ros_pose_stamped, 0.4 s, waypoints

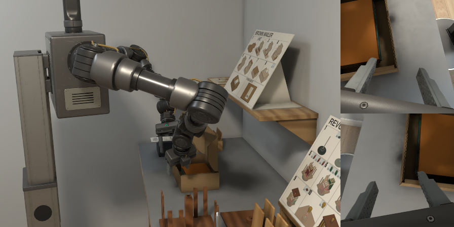R 399 -97 108, 8 57 -82, 97 14 19, 68. L 449 154 106, -13 -56 -82, -85 48 -19, 68. Base. Camera -111 -1597 711, 30 93 -23, 95 -31 -3
right_pose: {position: {x: 0.3992, y: -0.0966, z: 0.1083}, orientation: {x: -0.603, y: -0.738, z: -0.259, w: 0.157}}
right_gripper: {position: 0.0677}
left_pose: {position: {x: 0.4485, y: 0.1538, z: 0.1065}, orientation: {x: 0.457, y: -0.837, z: 0.224, w: 0.200}}
left_gripper: {position: 0.0682}
base: {forward: 0.0000, left: 0.0000, turn_left: 0.000}

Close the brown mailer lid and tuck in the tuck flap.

right_pose: {position: {x: 0.4508, y: -0.1656, z: 0.1732}, orientation: {x: -0.603, y: -0.738, z: -0.259, w: 0.158}}
left_pose: {position: {x: 0.5221, y: 0.1988, z: 0.1718}, orientation: {x: 0.456, y: -0.838, z: 0.223, w: 0.201}}
